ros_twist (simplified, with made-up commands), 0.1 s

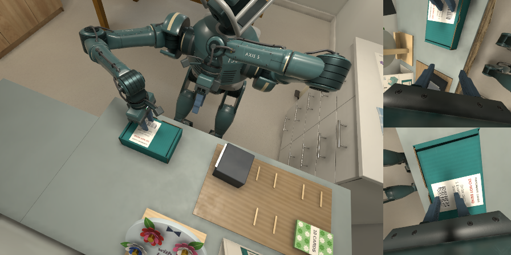R 438 -150 81, 3 16 -99, 100 0 3, 34. L 341 6 168, 50 0 -86, -86 1 -50, 60. Base. Camera 741 75 741, -47 -9 -88, -37 93 10

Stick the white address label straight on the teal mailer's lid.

right_twist: {linear: {x: -0.022, y: -0.104, z: 0.143}, angular: {x: 0.07, y: -0.07, z: 0.00}}
right_gripper: {position: 0.060}
left_twist: {linear: {x: 0.000, y: 0.000, z: 0.000}, angular: {x: 0.00, y: 0.00, z: 0.00}}
left_gripper: {position: 0.060}
cmd_vel: {linear: {x: 0.000, y: 0.000}, angular: {z: 0.00}}
